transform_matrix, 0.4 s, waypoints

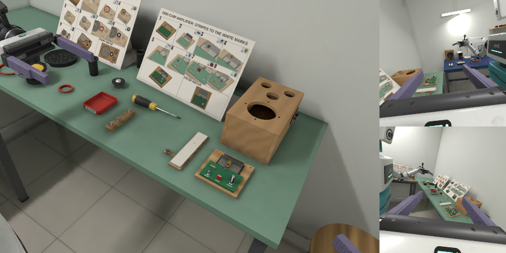R 344 -363 1117, 46 89 -7, 89 -45 11, 128. L 451 273 1092, 15 -99 -7, -99 -15 0, 128. Base. Camera 114 -327 1469, 63 42 -65, 62 -78 9
right matrix: -0.064 0.886 0.458 0.344 0.111 -0.450 0.886 -0.363 0.992 0.108 -0.070 1.117; gripper: 0.128
left matrix: 0.012 -0.988 0.151 0.451 -0.069 -0.152 -0.986 0.273 0.998 0.001 -0.070 1.092; gripper: 0.128
base: 0.000 0.000 0.000

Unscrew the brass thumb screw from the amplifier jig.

right matrix: -0.064 0.887 0.457 0.345 0.111 -0.449 0.887 -0.362 0.992 0.107 -0.070 1.116
left matrix: 0.013 -0.989 0.149 0.451 -0.069 -0.150 -0.986 0.273 0.998 0.002 -0.070 1.092
base: 0.101 0.001 0.013
